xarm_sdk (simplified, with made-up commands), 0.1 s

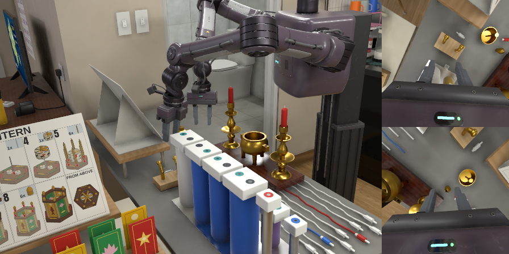R 425 -71 182, 4 10 -99, 93 -37 0, 40. L 567 86 211, 13 -12 -98, -71 -71 0, 44. Base. Camera 665 1242 733, -13 -91 -39, -98 17 -5
right.set_servo_cartesian([425.3, -70.6, 182.0, 180.0, -6.3, 68.4])
right.set_gripper_position(311)
left.set_servo_cartesian([567.4, 85.5, 211.0, -179.9, -10.1, -44.9])
left.set_gripper_position(341)
base.move(0.0, 0.0, 0.0)

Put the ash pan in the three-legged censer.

right.set_servo_cartesian([462.0, -87.9, 174.2, 179.9, -7.8, 58.9])
left.set_servo_cartesian([567.2, 85.7, 210.7, -179.9, -10.0, -45.0])
base.move(0.0, -0.1, 0.0)
